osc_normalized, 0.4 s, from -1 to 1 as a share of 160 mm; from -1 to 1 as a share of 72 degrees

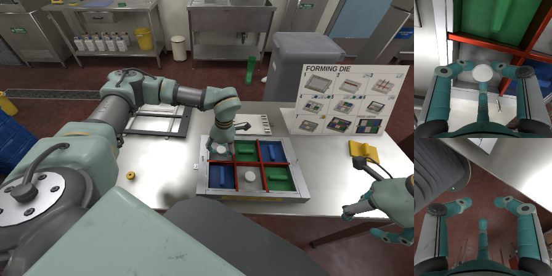R 373 -217 170, 0 0 -100, 47 -88 0, 48, tips 0 -32 146, 28 16 147, -28 16 147. L 460 194 46, 0 -1 -100, -30 -95 1, 33, tips 0 25 146, 22 -12 146, -21 -12 145. Base. Head 31 50. Camera 93 39 591, 55 33 -77, 51 -86 0

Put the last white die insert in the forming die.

[0.000, -0.002, 0.000, 0.000, 0.000, 0.000, 0.32, 0.000, 0.000, 0.000, 0.000, 0.000, 0.000, 0.000, 0.000, 0.000, 0.000, -0.002, -0.009, 0.000, 0.000, 0.000, 0.74, 0.000, 0.000, 0.000, 0.000, 0.000, 0.000, 0.000, 0.000, 0.000, 0.000, 0.000, 0.000, 0.000, 0.000]
